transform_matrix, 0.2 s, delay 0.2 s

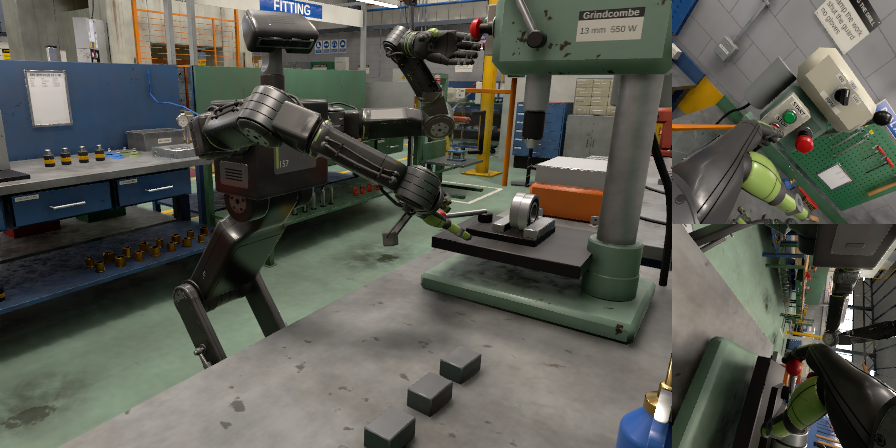R 561 -27 153, 39 73 -57, -86 51 7, 90, tips 15 -5 124, 24 99 125, 6 101 125, -10 41 66, -21 39 59. L 471 96 534, 53 -84 -8, -84 -54 7, 96, tips 15 12 123, 21 -106 124, 4 -106 125, -13 -107 122, -28 -104 102. Camera 1001 -984 447, -59 76 -27, 79 62 0
right matrix: -0.340 -0.857 0.388 0.561 -0.462 0.511 0.725 -0.027 -0.819 0.067 -0.569 0.153; gripper: 0.090; thumb: 0.015 -0.005 0.124; index: 0.024 0.099 0.125; middle: 0.006 0.101 0.125; ring: -0.010 0.041 0.066; little: -0.021 0.039 0.059
left matrix: 0.099 -0.840 0.533 0.471 -0.033 -0.538 -0.842 0.096 0.995 0.066 -0.081 0.534; gripper: 0.096; thumb: 0.015 0.012 0.123; index: 0.021 -0.106 0.124; middle: 0.004 -0.106 0.125; ring: -0.013 -0.107 0.122; little: -0.028 -0.104 0.102

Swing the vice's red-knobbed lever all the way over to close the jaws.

right matrix: -0.307 -0.897 0.318 0.583 -0.484 0.435 0.759 -0.030 -0.819 0.079 -0.568 0.155; gripper: 0.074; index: 0.022 0.095 0.126; middle: 0.006 0.092 0.126
left matrix: 0.098 -0.841 0.532 0.472 -0.034 -0.537 -0.843 0.095 0.995 0.064 -0.081 0.534
